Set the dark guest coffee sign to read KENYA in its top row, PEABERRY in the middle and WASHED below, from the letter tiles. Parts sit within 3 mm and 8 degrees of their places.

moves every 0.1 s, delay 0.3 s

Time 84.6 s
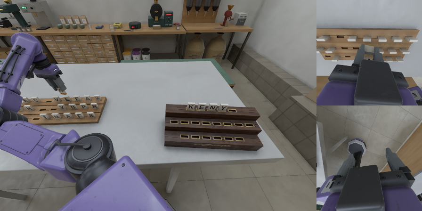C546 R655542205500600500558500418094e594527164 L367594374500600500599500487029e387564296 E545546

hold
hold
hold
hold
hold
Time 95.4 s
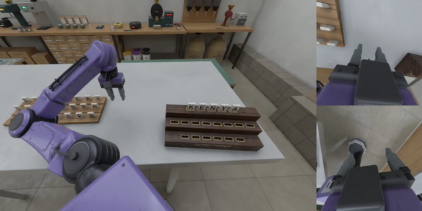C546 R655542205500600500558500418094e594526164 L443596358501600500600499502042e391579307 E545546

L433505505500499502500e493494471
L434504505e495492476
L441505505501499501500e496491479
L449506505501499501500e497490484
L464507503
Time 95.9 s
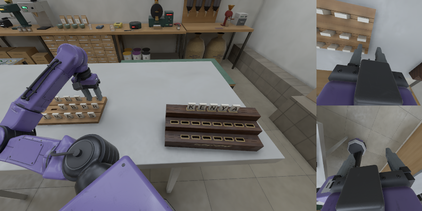C546 R655542205500600500558500418094e594526164 L413599361501600499600499503042e385578290 E545546

L478508502500499501500
L490507501
hold
L499501500
hold
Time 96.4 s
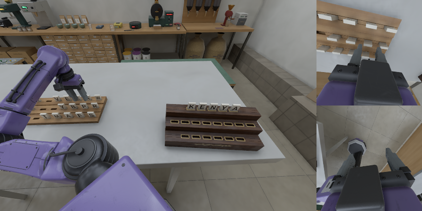C546 R655541205500600500558500418094e594526164 L395602362500600500600500504042e384576284 E545546

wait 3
L500511499
L500521498
L500525498
L500521499
L500514500
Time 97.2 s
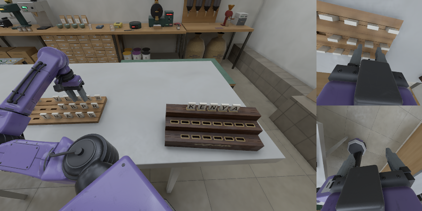C546 R655541205500600500558500418094e594526164 L395603362500600500600500504042e384577284 E545546

L500508500
L500504500
hold
hold
L500499500500499500472
